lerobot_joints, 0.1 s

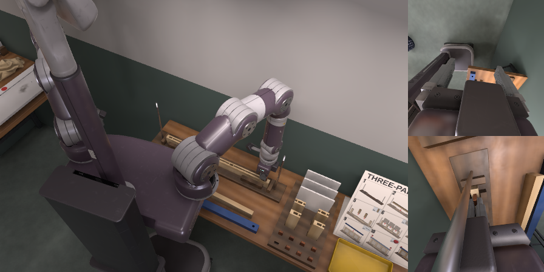R joints 29 70 15 93 1 2 69, 369 -362 85, 0 0 -100, -99 17 0, 7. L joints 41 28 45 105 1 3 38, 270 373 203, -1 -1 -100, 99 -17 -1, 94. Torso joints 899. Base. Camera -400 -393 1276, 58 22 -78, 34 -94 -2
{"right_j1.pos": 29.4, "right_j2.pos": 69.6, "right_j3.pos": 15.1, "right_j4.pos": 93.5, "right_j5.pos": 1.0, "right_j6.pos": 1.8, "right_j7.pos": 69.3, "right_grip.pos": 7, "left_j1.pos": 41.4, "left_j2.pos": 28.0, "left_j3.pos": 44.8, "left_j4.pos": 105.2, "left_j5.pos": 0.5, "left_j6.pos": 2.6, "left_j7.pos": 38.5, "left_grip.pos": 100, "t1.pos": 899.1, "forward.pos": 0.0, "left.pos": 0.0, "turn_left.pos": 0.0}

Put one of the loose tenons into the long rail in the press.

{"right_j1.pos": 29.5, "right_j2.pos": 70.6, "right_j3.pos": 15.1, "right_j4.pos": 92.6, "right_j5.pos": 1.0, "right_j6.pos": 1.7, "right_j7.pos": 69.1, "right_grip.pos": 0, "left_j1.pos": 41.4, "left_j2.pos": 28.0, "left_j3.pos": 44.8, "left_j4.pos": 105.2, "left_j5.pos": 0.5, "left_j6.pos": 2.6, "left_j7.pos": 38.5, "left_grip.pos": 100, "t1.pos": 899.1, "forward.pos": 0.0, "left.pos": 0.0, "turn_left.pos": 0.0}
